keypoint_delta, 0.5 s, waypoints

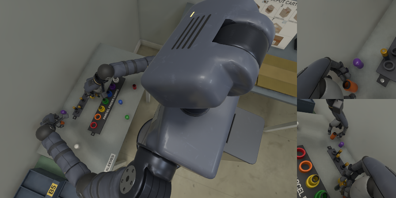R -295 796 317, 0 100 0, -99 0 -14, 3, tips 15 37 124, 24 58 126, 6 53 124, -9 40 59, -21 39 54. L -522 881 169, 0 100 0, 70 0 -72, 35, tips 15 -21 124, 24 -72 125, 6 -72 125, -10 -40 66, -22 -39 59. Base. Camera 1777, 0 94 34, 100 0 0

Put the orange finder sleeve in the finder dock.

R527507490498500499507501499t501512496i498492497m500495498r499502497l500501498 L500500500496500503502500496t500500500i500500500m500500500r500500500l500500500
